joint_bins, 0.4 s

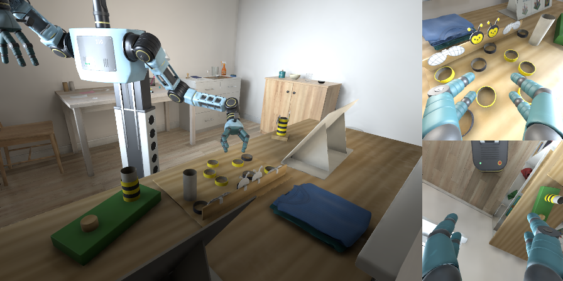R joints 130 1 -114 67 -45 88 146, 474 29 425, 0 0 -100, 0 100 0, 112, tips 19 -66 131, 19 66 131, -19 66 131, -19 -66 131. L joints -40 6 80 88 90 -63 18, 103 656 85, 74 28 -61, 35 -94 0, 59, tips 19 37 131, 19 -37 131, -19 -37 131, -19 38 131. Torso joints 740. Base. Camera 959 823 478, -88 -28 -39, -32 95 3

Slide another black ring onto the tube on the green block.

128 128 128 128 128 128 128 255 128 128 128 128 128 128 128 128 128 128 128 128 130 146 141 77 137 126 103 134 128 128 128 128 128 128 128 128 128 128 128 128 128 128 128 128
